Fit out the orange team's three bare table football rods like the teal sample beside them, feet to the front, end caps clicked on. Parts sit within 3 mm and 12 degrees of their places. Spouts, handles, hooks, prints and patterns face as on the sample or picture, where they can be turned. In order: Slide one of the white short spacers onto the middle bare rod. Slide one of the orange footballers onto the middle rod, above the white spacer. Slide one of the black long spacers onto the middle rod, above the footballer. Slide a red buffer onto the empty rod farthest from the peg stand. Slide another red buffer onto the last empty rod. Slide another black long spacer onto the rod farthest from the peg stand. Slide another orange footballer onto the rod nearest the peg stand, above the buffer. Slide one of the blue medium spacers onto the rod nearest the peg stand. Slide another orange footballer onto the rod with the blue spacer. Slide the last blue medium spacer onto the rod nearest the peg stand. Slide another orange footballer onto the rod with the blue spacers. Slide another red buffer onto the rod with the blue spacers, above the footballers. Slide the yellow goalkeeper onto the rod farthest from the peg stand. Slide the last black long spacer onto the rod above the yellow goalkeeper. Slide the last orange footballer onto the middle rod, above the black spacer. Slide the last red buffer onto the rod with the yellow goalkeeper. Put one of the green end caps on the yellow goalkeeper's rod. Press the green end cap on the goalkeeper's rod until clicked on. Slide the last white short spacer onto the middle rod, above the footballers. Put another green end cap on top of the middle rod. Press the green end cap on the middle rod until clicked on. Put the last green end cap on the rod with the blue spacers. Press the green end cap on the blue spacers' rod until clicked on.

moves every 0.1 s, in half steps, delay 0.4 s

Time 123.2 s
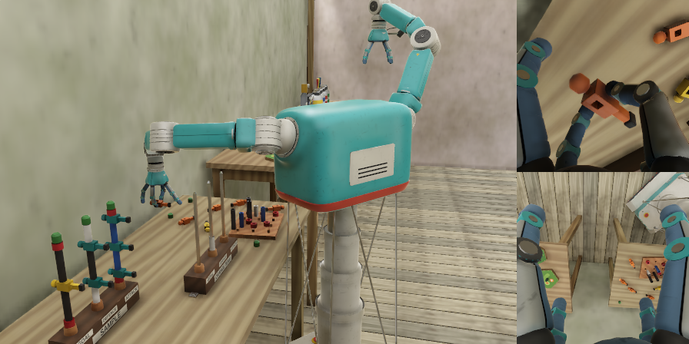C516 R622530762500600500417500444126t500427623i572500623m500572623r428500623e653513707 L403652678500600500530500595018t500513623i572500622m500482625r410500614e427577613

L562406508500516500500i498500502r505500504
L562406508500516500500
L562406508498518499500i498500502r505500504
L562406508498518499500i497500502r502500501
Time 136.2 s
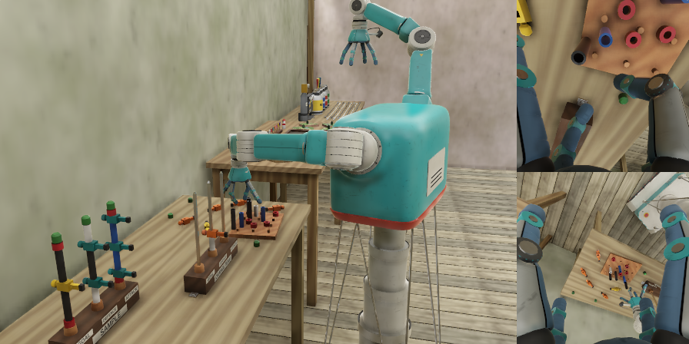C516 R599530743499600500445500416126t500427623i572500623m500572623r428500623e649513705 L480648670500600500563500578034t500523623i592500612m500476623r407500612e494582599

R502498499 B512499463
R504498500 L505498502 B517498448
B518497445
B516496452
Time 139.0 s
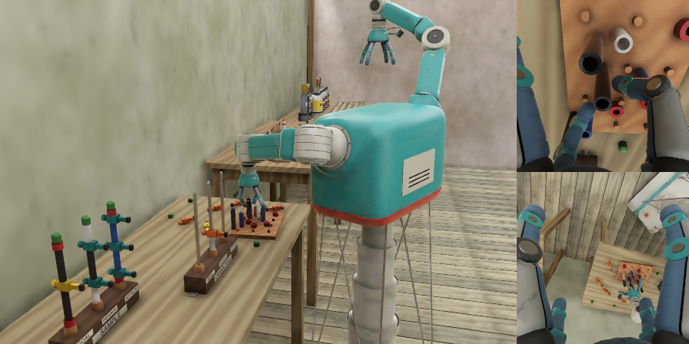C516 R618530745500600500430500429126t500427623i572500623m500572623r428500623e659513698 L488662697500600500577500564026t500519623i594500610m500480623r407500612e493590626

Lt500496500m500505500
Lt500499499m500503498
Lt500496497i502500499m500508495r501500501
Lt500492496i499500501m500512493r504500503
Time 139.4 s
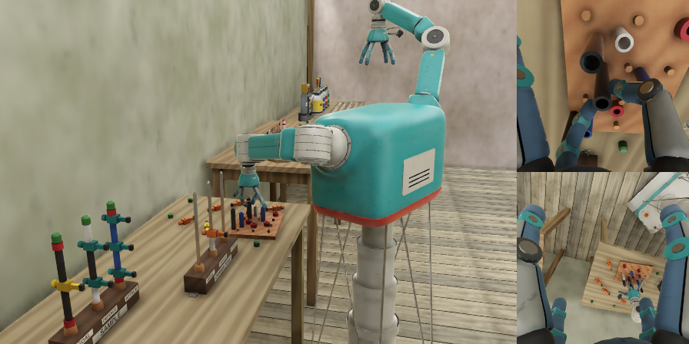C516 R618530745499600500430500428126t500427623i572500623m500572623r428500623e659513698 L488662697500600500577500564016t500515623i593500611m500485623r404500609e493590626

L502494499t500491495i495500504m500512493r507500506
L502472496m500511494r505500504
L499444491i494500504r505500504
L494422475t500492496i495500504r506500504
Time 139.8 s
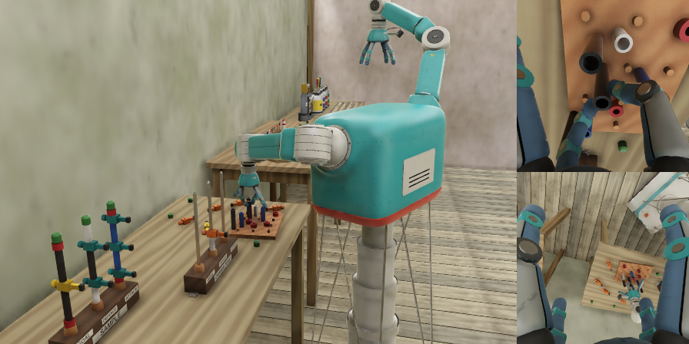C516 R618530745500600500430500428126t500427623i572500623m500572623r428500623e659513698 L488662697500600500577500564013t500514623i594500611m500487622r404500609e493590626

L490410459500502500500i495500504m500512494
L485408443i494500503r502500501
L483412437500502500500i498500501
L484416434
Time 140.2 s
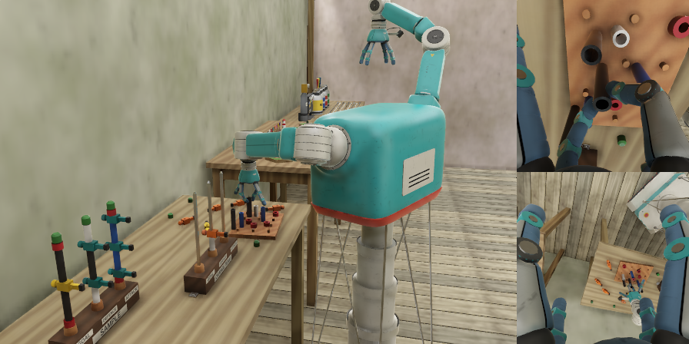C516 R618530745499600500430500428126t500427623i572500623m500572623r428500623e659513698 L488654695500600500577500564012t500513622i588500615m500487622r412500615e486584623

L482416431499502498500
L482418431499502498500
L482420431
L482418431498502501500
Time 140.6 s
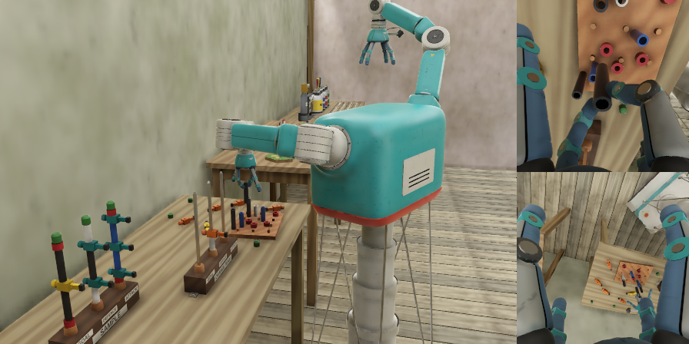C516 R618530745499600500430500428126t500427623i572500623m500572623r428500623e659513698 L485636684500600501578500563012t500513622i581500620m500487622r419500620e473572610

L482418431498504501500
L482418431
L482418431499502498500
L482418431
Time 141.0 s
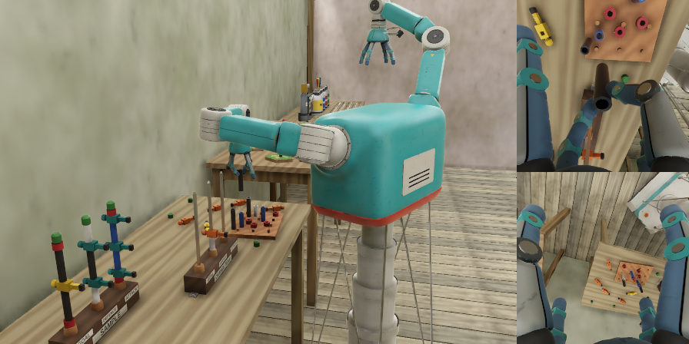C516 R618530745499600500430500428126t500427623i572500623m500572623r428500623e659513698 L480619669500600500579499562012t500513622i580500620m500487622r419500620e465562595

L482420431500502500500
L480426425500502500500
L479436419
L476446411498502501500
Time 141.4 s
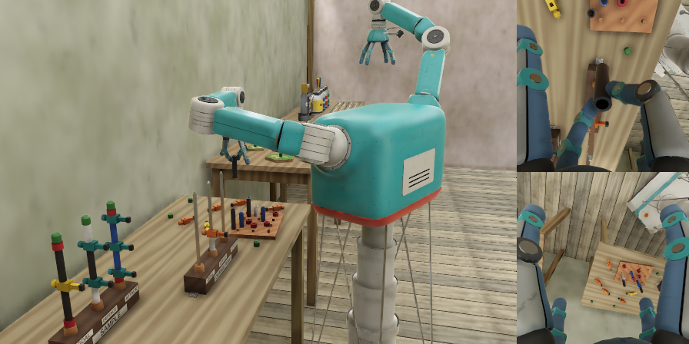C516 R618530745499600500430500428126t500427623i572500623m500572623r428500623e659513698 L476602654500600500580500560012t500513622i580500620m500487622r419500620e461553581

L476460406
L472476401499502498500
L472488397499504498500
L472494397e522496398
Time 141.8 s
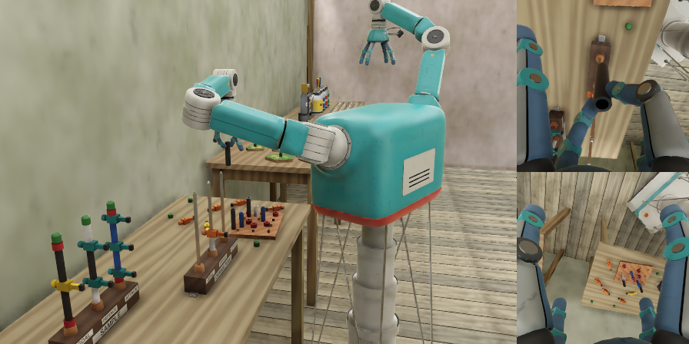C516 R618530745499600500430500428126t500427623i572500623m500572623r428500623e659513698 L472587638500600501581499559012t500513622i580500620m500487622r419500620e461548564

L474496400
L480498418500502500500
L484498439
L489498464
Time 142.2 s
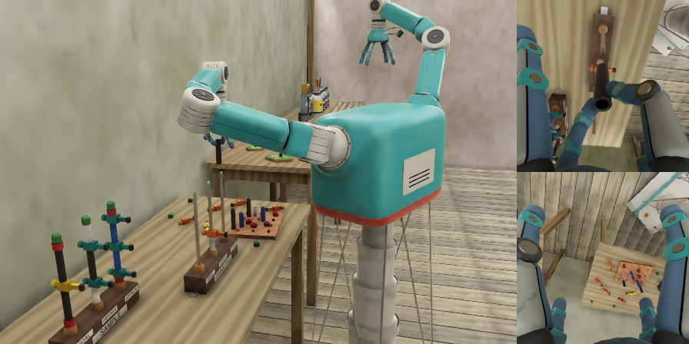C516 R618530745500600500430500428126t500427623i572500623m500572623r428500623e659513698 L465583616501600500582499557012t500513622i580500620m500487622r419500620e464547543

L495498484
hold
hold
hold
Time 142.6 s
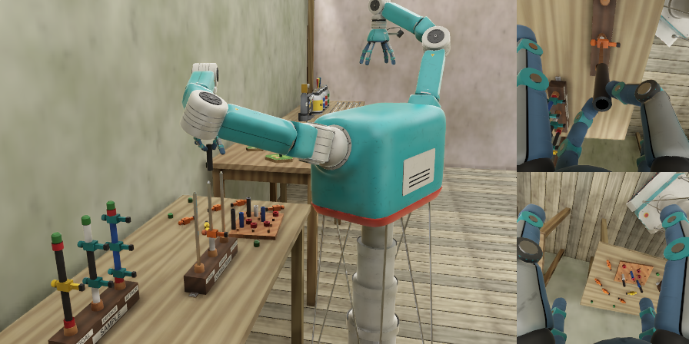C516 R618530745499600500430500428126t500427623i572500623m500572623r428500623e660513698 L461583600501600501583499556012t500513622i580500620m500487622r419500620e469547530

hold
L502520499502500499500t500493497m500509496
L501544497504500500500t500494497m500508497
L500548496m500507497
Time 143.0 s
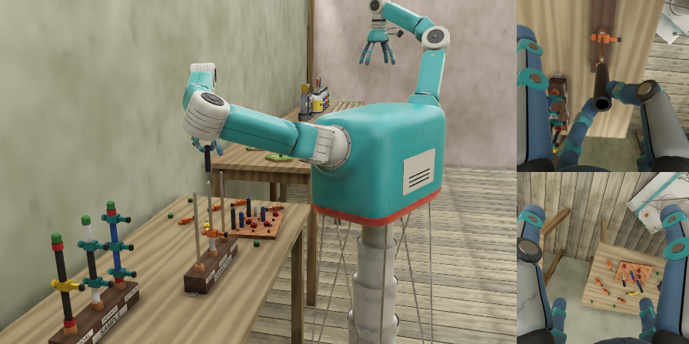C516 R618530745499600500430500428126t500427623i572500623m500572623r428500623e660513698 L461583599501600500583499556012t500513622i580500620m500487622r419500620e469547529

L499540498t500495498i505500497r495500497
L501542502i506500496m500507497
L503550501t500496498r495500496
L502554499i504500497m500506497r496500497
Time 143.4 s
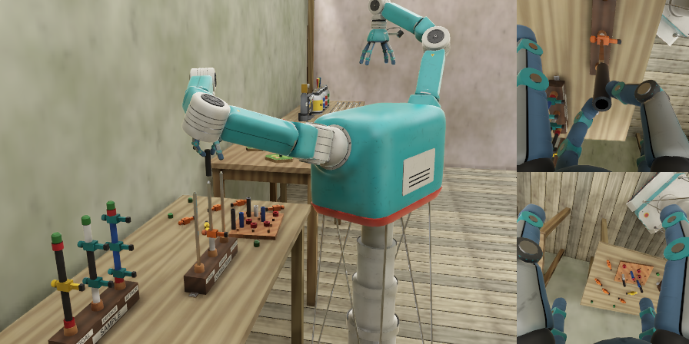C516 R618530745499600500430500428126t500427623i572500623m500572623r428500623e660513698 L460589599501600502582498557013t500513622i580500620m500487623r419500620e469549527

L501550497503500501500i504500497
L501542497515500505500
L501534494530498509500i505500497r496500497
L503528493538498511500
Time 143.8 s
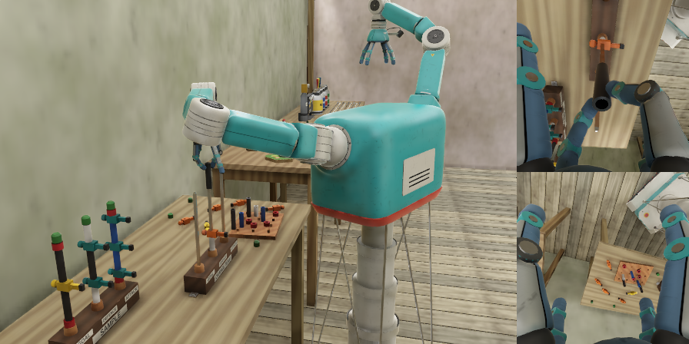C516 R618530745499600500430500428126t500427623i572500623m500572623r428500623e660513698 L461599600501600502582498557013t500513623i583500619m500487623r416500618e469551526

L503528493538498511500m500505498
R502496499 L502532496537496510500
L502532496537496510500
L503530493538494511500
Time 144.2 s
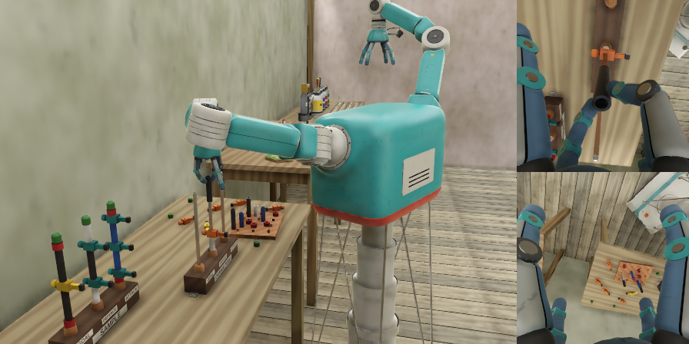C516 R618530745499600500430500428126t500427623i572500623m500572623r428500623e660513698 L460609599497599517582493557013t500514623i584500618m500487623r416500618e475551517

L501530494538494511500
L502532496537494510500
L501532497534492509500
L502536496523496506500
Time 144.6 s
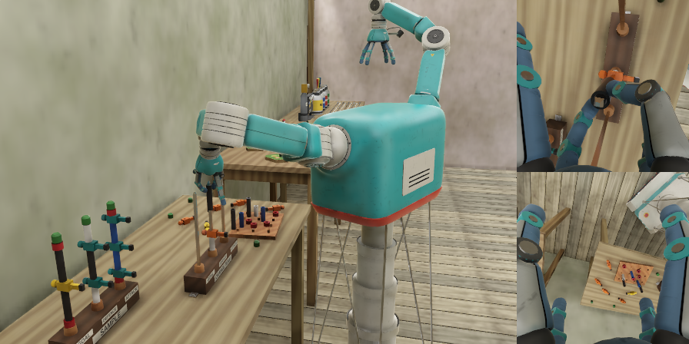C516 R618530745499600500430500428126t500427623i572500623m500572623r428500623e659513698 L460616599488590543581484556014t500514623i587500616m500487623r416500618e485548507

L502542499
L501542502502500499500i502500498m500503499r495500496
L500534500t500496498i503500498
R500498500 L502516499r494500496
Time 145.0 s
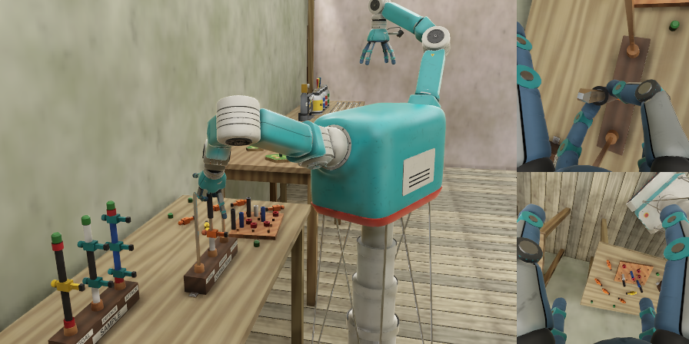C516 R618530745499600500430500428126t500427623i572500623m500572623r428500623e660513698 L460623599479575563579476556014t500514623i587500616m500487623r416500618e489547505

Li504500497
Lr495500496
L500498500
hold
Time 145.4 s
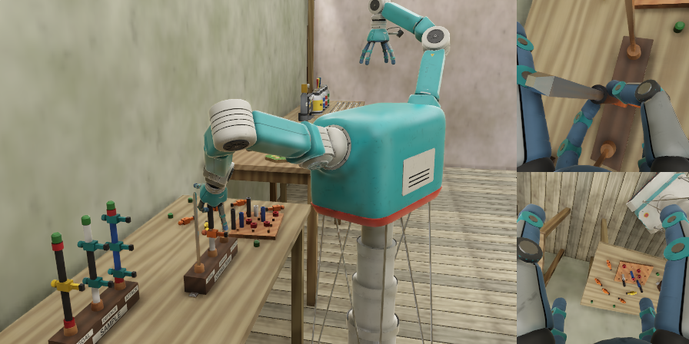C516 R618530745499600500430500428126t500427623i572500623m500572623r428500623e659513698 L460631599480574564579474555014t500514623i587500616m500486623r415500618e485550506

R502498499 Lt500497499m500503499
Lt500499500i501500500m500501500r498500499
R502498499 Lt500501500m500499500
Lt500502500m500498500
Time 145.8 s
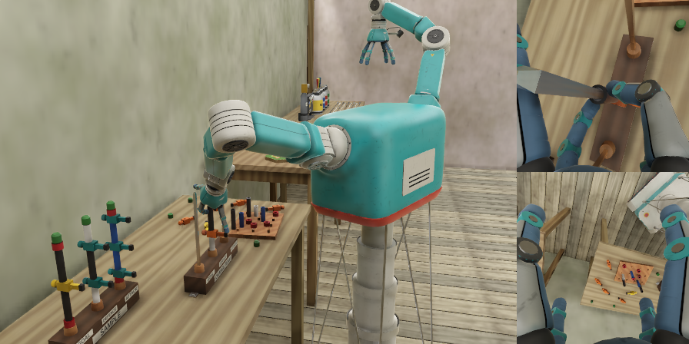C516 R618530745499600500430500428126t500427623i572500623m500572623r428500623e659513698 L460631599479574564580475555014t500514623i589500615m500486623r413500616e485550507

R502498499 L500490500t500503500i500500501m500497500
L500468500498500501500t500504500m500495500
L497444499496500500500t500508500i503500498m500491500r496500497
L497430502486502497500t500507500i505500496r495500496e521488489
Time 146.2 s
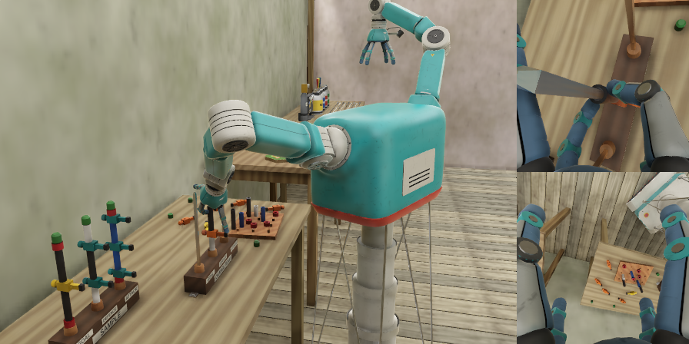C516 R618530745499600500430500428126t500427623i572500623m500572623r428500623e660513698 L460631599479574564580475555016t500515623i589500615m500485624r412500615e485550507

L499426503474506493500i506500495r494500495
L500430504467508490500t500502500i504500497
L501440502465506489500i503500497r497500497
L501440502465506489500
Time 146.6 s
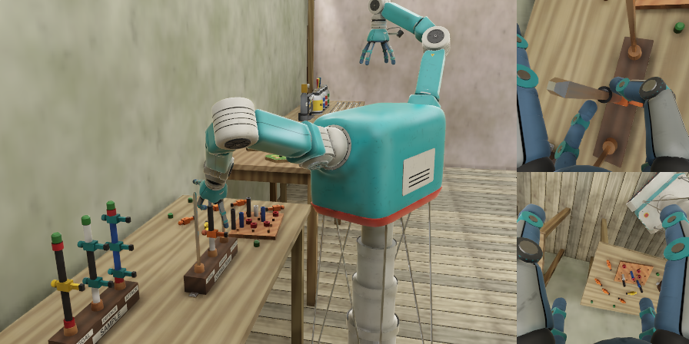C516 R618530745499600500430500428126t500427623i572500623m500572623r428500623e660513698 L460624599479576562579476556029t500521623i590500614m500479623r410500614e489547505

R500498500 L500434504465504489500r498500498
L512436526470500491500r498500498
L528446551480498494500
L541464576489496498500
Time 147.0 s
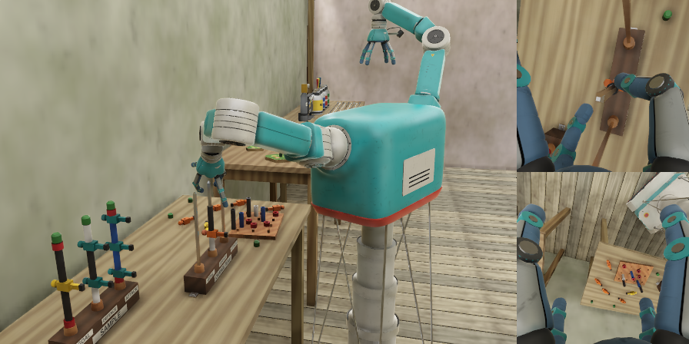C516 R618530745499600500430500428126t500427623i572500623m500572623r428500623e660513698 L460610599488590543581484556036t500524623i595500610m500476623r406500610e484548508

L547482588492494498500e436508603
L552494595492494498500r498500498
L551496598494496499500
L553500597494496499500
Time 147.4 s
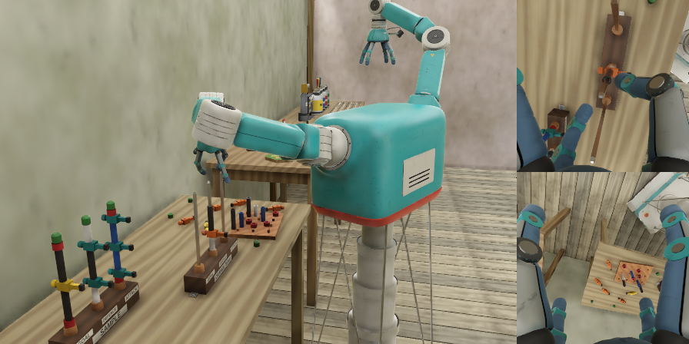C516 R618530745499600500430500428126t500427623i572500623m500572623r428500623e659513698 L464598606493596526581490558036t500524623i596500609m500475623r407500611e471551523

L553502597493496497500r498500498
L554512596493496497500
L551526594493494497500r498500498e500504619
L547544584493494497500r495500496
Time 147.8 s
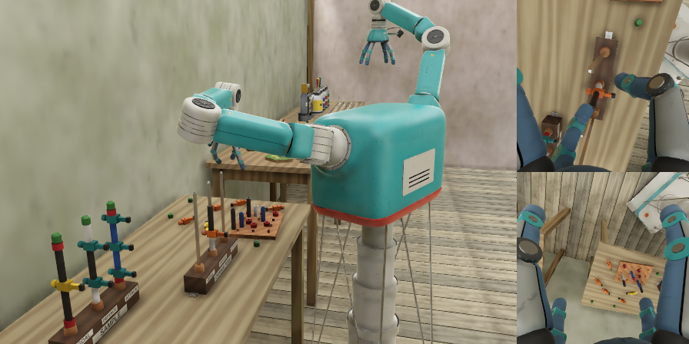C516 R618530745499600500430500428126t500427623i572500623m500572623r428500623e659513698 L475597627494598520579493561036t500524623i596500609m500475623r408500612e461552549

L541560576493496497500
L537574564495496496500
L532584558496494498500
L529588553494494499500
